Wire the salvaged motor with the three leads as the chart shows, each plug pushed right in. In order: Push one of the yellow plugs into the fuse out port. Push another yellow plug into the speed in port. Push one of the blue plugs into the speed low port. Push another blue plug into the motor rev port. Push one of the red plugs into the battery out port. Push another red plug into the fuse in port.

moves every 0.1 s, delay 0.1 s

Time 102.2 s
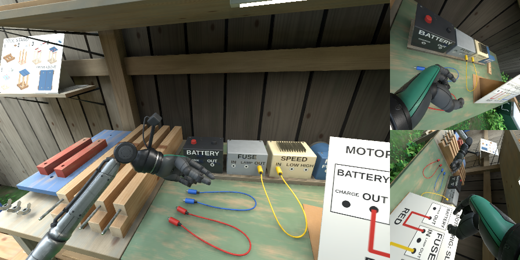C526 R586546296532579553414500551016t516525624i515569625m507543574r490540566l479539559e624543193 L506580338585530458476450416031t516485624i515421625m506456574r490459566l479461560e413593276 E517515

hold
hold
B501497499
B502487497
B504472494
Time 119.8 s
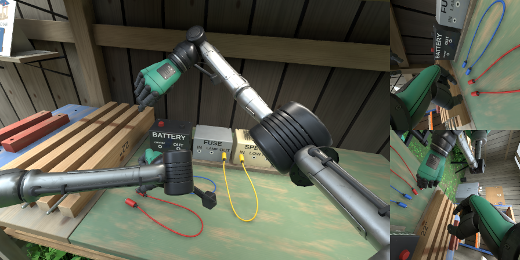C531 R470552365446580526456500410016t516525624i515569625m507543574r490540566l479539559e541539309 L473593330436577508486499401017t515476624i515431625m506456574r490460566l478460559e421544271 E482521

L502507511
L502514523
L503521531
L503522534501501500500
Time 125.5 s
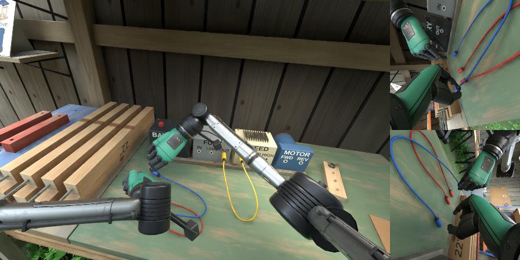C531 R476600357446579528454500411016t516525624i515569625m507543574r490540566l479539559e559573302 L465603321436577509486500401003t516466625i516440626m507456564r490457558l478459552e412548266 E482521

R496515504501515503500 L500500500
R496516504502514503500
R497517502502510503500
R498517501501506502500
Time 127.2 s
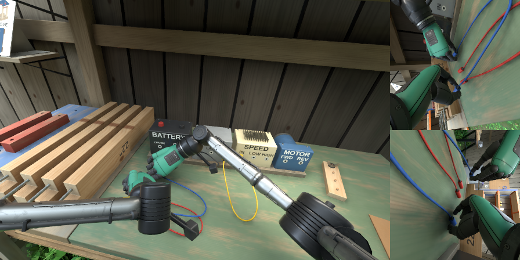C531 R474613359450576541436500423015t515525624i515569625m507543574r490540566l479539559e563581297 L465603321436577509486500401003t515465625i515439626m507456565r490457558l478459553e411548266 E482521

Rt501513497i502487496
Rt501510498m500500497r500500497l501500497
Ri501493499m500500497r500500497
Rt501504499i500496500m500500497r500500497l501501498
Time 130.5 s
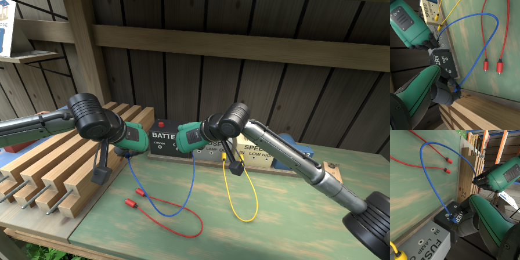C531 R503583361504567574404523485004t515533624i516560625m507545563r490543556l478542551e590572292 L458583347453576545415475454002t516465624i516440626m507455563r490457556l478458551e399536257 E482521

Lt501492498i501508498
Lm500500501r500500501
Ll501501501
Li501509497m500501502r500501501
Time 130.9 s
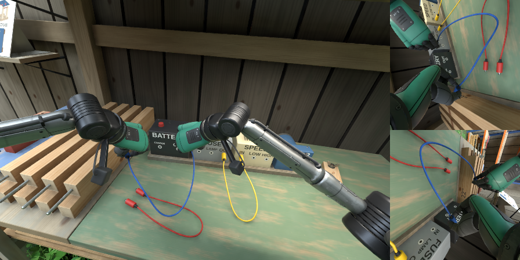C531 R503583361504567574404523485004t515533624i516560625m507545565r490542557l479542552e590572292 L458583347453576545415475453003t516466625i516439627m507455564r490457557l478458551e399536257 E482521

hold
R500500499
hold
hold
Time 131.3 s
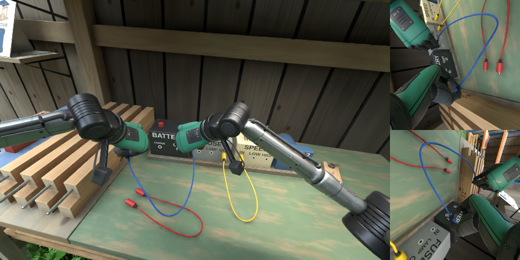C531 R503583361504567574404523485004t515533624i516560625m507545565r490542557l479542552e590572292 L458583347453576545415475453003t516466625i516440626m507456565r490458558l479459552e399536257 E482521

R501500500
hold
B500500498
B499500490
B498501478
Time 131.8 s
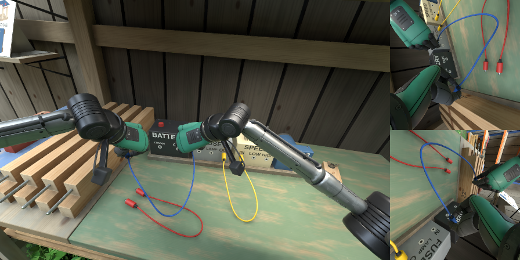C531 R503583361504567574404523485004t515533624i516560625m507545565r490542557l479542552e591572291 L458583347453576545415475453003t516466625i516440626m507456565r490458558l479459552e400536258 E482521

B497501464
B496501451
L500499500500500501500 B495502440
B495502432
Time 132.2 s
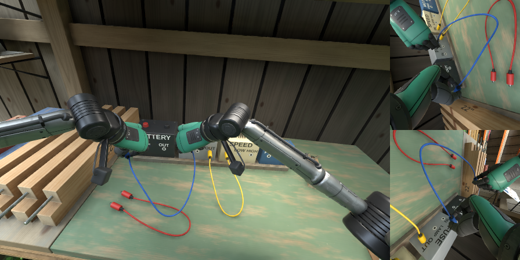C531 R503583361504567574404523485004t515533624i516560625m507545565r490542557l479542552e591572292 L458583347453576545415475453003t516466625i516440626m507456565r490458558l479459552e399536257 E482521

L500499499 B495502426
B494502422
R500500500 B493503421
B494503422
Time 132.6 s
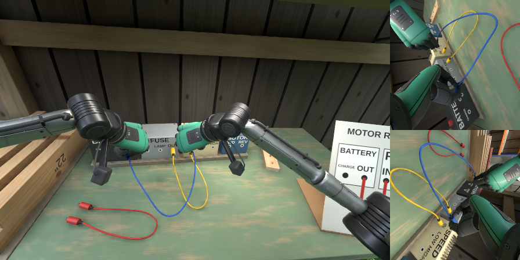C531 R503584361504567574404523485004t515533624i516560625m507545565r490542557l479542552e593572289 L457583347452576545415474453003t516466625i516440626m507456565r490458558l479459552e401536259 E482521

B494502426
B495502433
B495502443
B497502454
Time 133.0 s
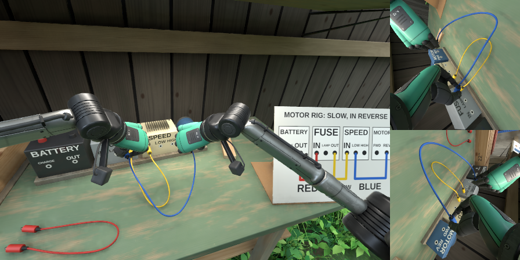C531 R503583361504567574404523485004t515533624i516560625m507545565r490542557l479542552e590572292 L457583347452576545415474453003t516466625i516440626m507456565r490458558l479459552e399536257 E482521

B497501466
B499500479
hold
R500500500500501500500
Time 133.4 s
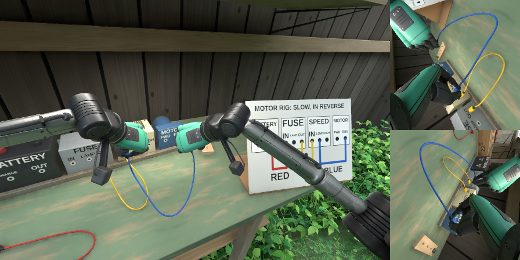C531 R503583361504567574404523485004t515533624i516560625m507545565r490542557l479542552e590573292 L457583347452575545415474453003t516466625i516440626m507456565r490458558l479459552e399536257 E482521

hold
R499499499
hold
hold
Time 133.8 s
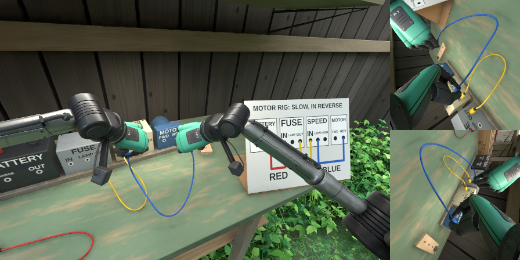C531 R503584361505567574404523485004t515533624i516560625m507545565r490542557l479542552e590573292 L457583347452576545415474453003t516466625i516440626m507456565r490458558l479459552e399536257 E482521

hold
Rt500503499i501494498l500499501
R498502504 L500500505
R495507514t500505499i501493498 L501501516
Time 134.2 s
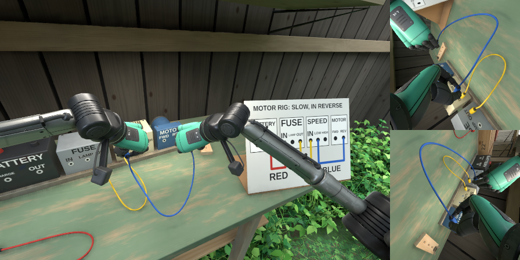C531 R503584362505567574404523485004t515532624i516559625m507545565r490542558l478541553e590573292 L457583347452576545415474453003t516466625i516440626m507456565r490458558l479459552e400536257 E482521

R492511521 L503502528501500501500
R492512521 L503503536502500501500t499491497i501510497
R494509516t500507498i501493498 L503502535t500489497i502511497m500500499
Rt500509497i501492497m500500499r500501499l500501499 L503502528t500488496i502512496m500499499r500499499
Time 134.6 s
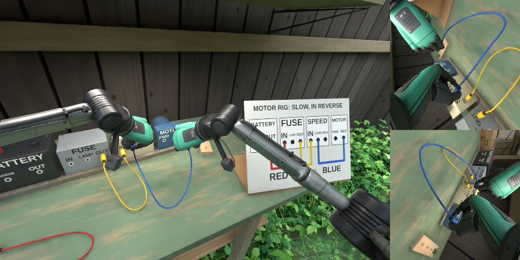C531 R500588369505567574404523485004t515533624i516559625m507545565r490542558l478541553e585574294 L459584360451575545416474453003t515465625i516440626m507456565r490458558l479459552e408537264 E482521

Rt500506498i501495498 L502500518502501500500t501487496i502514496m500499498l500499499
Rt500505499 L501499508t501485495i502516495
Rm500500501r500500501 L500499502t501487496i502514496r499500499
Rl501500501 Lt500491497i501509497
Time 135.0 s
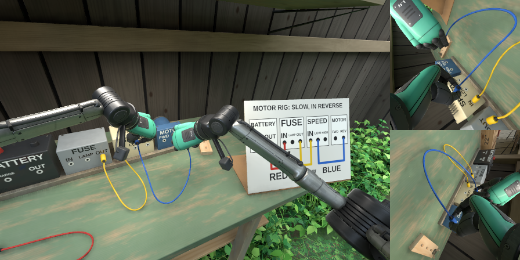C531 R500589370505567574404523485004t514533624i516559624m507545564r490543557l478542552e584574294 L459584365452574547415474453003t515465624i515440626m507455563r490457557l478458551e411538266 E482521

Lt500492498
Lm499500501r500500501l500501501
hold
Lm500501502
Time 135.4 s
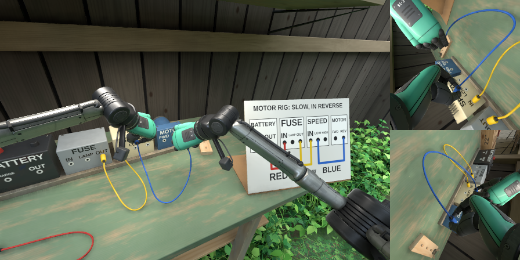C531 R500589370505567574404523485004t514533624i516559624m507545565r490543558l479542553e584574294 L459584365452574547415475453003t515466625i515440626m506455564r490457557l478459552e411538266 E482521

hold
hold
L500509500499499500500
L499519499
Rt501506499i500495499 L499526499499499500500e501508501
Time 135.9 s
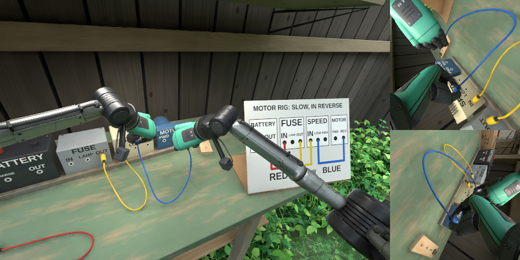C531 R500588370505567574404523485004t514533624i516559624m507545565r490543558l479542553e584574294 L459587365451574546416474453003t515466625i515440626m507456565r490457557l478459552e412540266 E482521

L498527500499499500500e502508501
L498523501
R500499500 L497518503500499500500
L496512506500499500500
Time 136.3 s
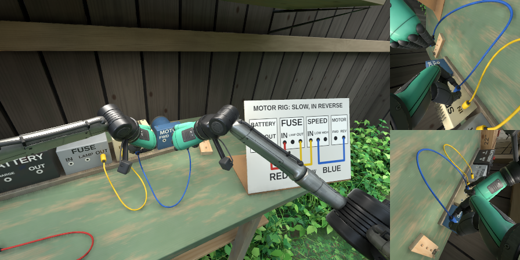C531 R500588370505567574404523485004t515533624i516560625m507545565r490543558l479542553e584574294 L458596365451575545416474452003t515466625i515440626m507456565r490457557l478459552e412543267 E482521

L496507507
L497503505
hold
hold
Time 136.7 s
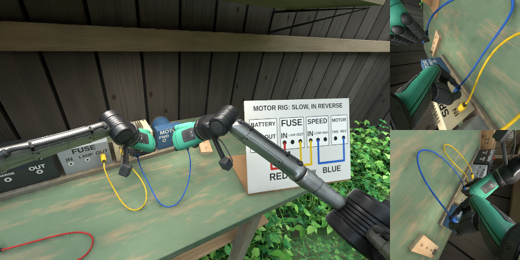C531 R500589370505567574404523485004t515533625i516560625m507545565r490543558l479542553e584574294 L457600368451575544417474451003t515466625i515440626m507456565r490457557l478459552e414545267 E482521

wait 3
L501499500
Lt501491497i501508498
hold
hold
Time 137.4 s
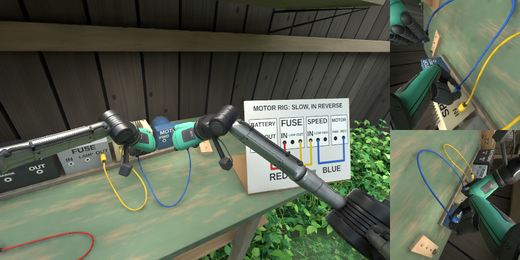C531 R500589370505567574404523485004t515533625i516560625m507545565r490543558l479542553e584574294 L457600368451575544417474451003t515466625i515440626m507456565r490457557l478459552e414545268 E482521

hold
L500499500
L501498501t501490497i502512496l501500500
L503497502501501500500m500499499r500500499
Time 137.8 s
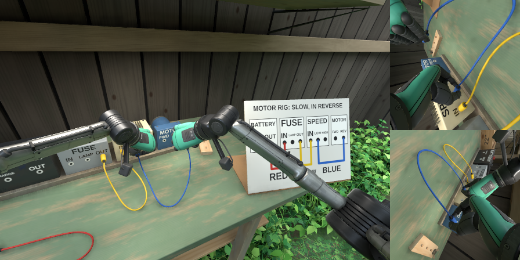C531 R500589370505567574404523485004t515533625i516560625m507545565r490543558l479542553e584574294 L457600368451575544417474451002t515465624i515439626m507456565r490457557l478459552e414545268 E482521

Lm500499498l500499499
L501499501l500499499
L499499502
L498499504
